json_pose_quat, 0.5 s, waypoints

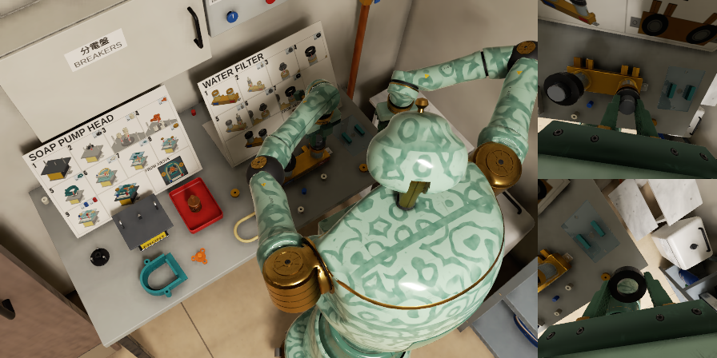R 382 -289 140, -2 0 -100, -31 -95 0, 56. L 477 -98 115, 0 0 -100, 0 -100 0, 26. Base. Camera -229 424 1502, 42 -21 -88, -49 -87 -2
{"right": {"position": [0.382, -0.289, 0.140], "rotation": [0.001, 0.988, -0.157, -0.008], "gripper": 0.056}, "left": {"position": [0.477, -0.098, 0.115], "rotation": [0.002, -1.000, 0.000, 0.000], "gripper": 0.026}, "base": [0.000, 0.000, 0.000]}

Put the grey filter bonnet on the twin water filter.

{"right": {"gripper": 0.046}, "left": {"position": [0.477, -0.098, 0.106], "rotation": [0.001, -1.000, 0.000, 0.000], "gripper": 0.000}}
